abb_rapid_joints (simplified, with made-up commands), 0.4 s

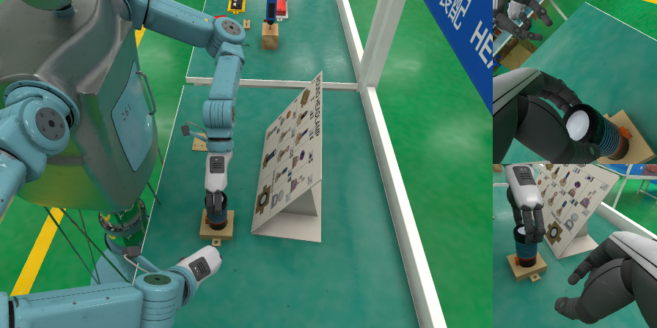R joints 29 97 -58 120 133 -32 -37, 301 -308 183, -27 40 -88, 83 56 0, 12, tips 16 28 124, 15 66 125, 6 43 74. L joints 71 13 -96 104 59 -50 11, 321 -102 128, -1 1 -100, -8 100 1, 50, tips 16 -15 124, 24 -80 125, 7 -80 125. Torso joints 380. Base. Camera 414 -670 904, -2 67 -75, 100 4 1
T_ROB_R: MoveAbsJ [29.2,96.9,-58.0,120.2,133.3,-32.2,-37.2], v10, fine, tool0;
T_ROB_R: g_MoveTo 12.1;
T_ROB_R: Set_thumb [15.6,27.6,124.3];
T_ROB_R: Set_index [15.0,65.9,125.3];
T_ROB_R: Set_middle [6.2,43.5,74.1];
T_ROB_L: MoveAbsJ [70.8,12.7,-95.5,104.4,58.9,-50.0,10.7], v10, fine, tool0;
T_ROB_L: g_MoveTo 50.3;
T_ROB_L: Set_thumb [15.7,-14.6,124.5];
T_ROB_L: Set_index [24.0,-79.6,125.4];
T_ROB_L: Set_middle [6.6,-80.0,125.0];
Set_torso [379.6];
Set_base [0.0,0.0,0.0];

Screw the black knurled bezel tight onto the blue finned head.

T_ROB_R: MoveAbsJ [29.3,96.9,-58.0,120.1,133.5,-32.3,-37.3], v10, fine, tool0;
T_ROB_R: g_MoveTo 11.6;
T_ROB_R: Set_thumb [15.8,27.6,123.9];
T_ROB_R: Set_index [14.7,65.7,125.2];
T_ROB_R: Set_middle [6.6,44.0,74.3];
T_ROB_L: MoveAbsJ [73.6,4.9,-94.3,84.5,99.4,-58.4,-54.5], v200, fine, tool0;
T_ROB_L: g_MoveTo 35.7;
T_ROB_L: Set_thumb [17.0,-44.0,117.5];
T_ROB_L: Set_index [22.7,-65.0,123.3];
T_ROB_L: Set_middle [6.4,-64.0,120.9];
